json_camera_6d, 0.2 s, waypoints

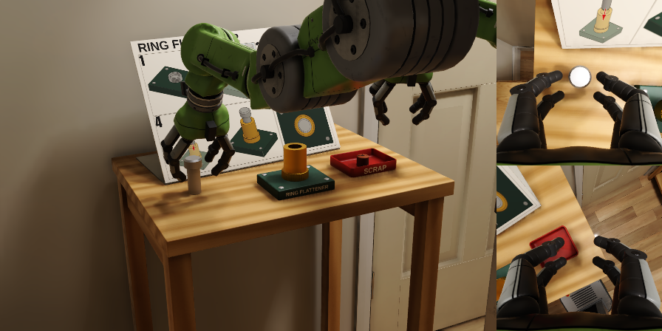R 305 -106 1231, 4 73 69, 100 -1 -5, 43, tips 18 -30 146, 18 30 146, -18 30 146, -18 -30 147. L -97 0 1137, -15 72 68, 91 -17 38, 50, tips 18 33 147, 18 -33 147, -18 -33 147, -18 33 147. Base. Camera 448, -3 -94 -34
{"right": {"position": [0.305, -0.106, 1.231], "rotation": [0.032, -0.688, 0.725, 0.999, -0.009, -0.052], "gripper": 0.043, "thumb": [0.018, -0.030, 0.146], "index": [0.018, 0.030, 0.146], "middle": [-0.018, 0.030, 0.146], "ring": [-0.018, -0.030, 0.147]}, "left": {"position": [-0.097, 0.000, 1.137], "rotation": [-0.387, -0.676, 0.627, 0.909, -0.166, 0.382], "gripper": 0.050, "thumb": [0.018, 0.033, 0.147], "index": [0.018, -0.033, 0.147], "middle": [-0.018, -0.033, 0.147], "ring": [-0.018, 0.033, 0.147]}, "base": [0.000, 0.000, 0.000]}

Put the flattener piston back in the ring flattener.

{"right": {"position": [0.305, -0.106, 1.231], "rotation": [0.026, -0.686, 0.728, 0.999, -0.014, -0.049], "gripper": 0.044, "thumb": [0.018, -0.030, 0.146], "index": [0.018, 0.031, 0.146], "middle": [-0.018, 0.031, 0.146], "ring": [-0.018, -0.031, 0.146]}, "left": {"position": [-0.098, 0.000, 1.138], "rotation": [-0.391, -0.674, 0.627, 0.907, -0.166, 0.387], "gripper": 0.015, "thumb": [0.018, 0.015, 0.147], "index": [0.018, -0.016, 0.147], "middle": [-0.018, -0.015, 0.147], "ring": [-0.018, 0.015, 0.147]}, "base": [0.000, 0.000, -0.001]}
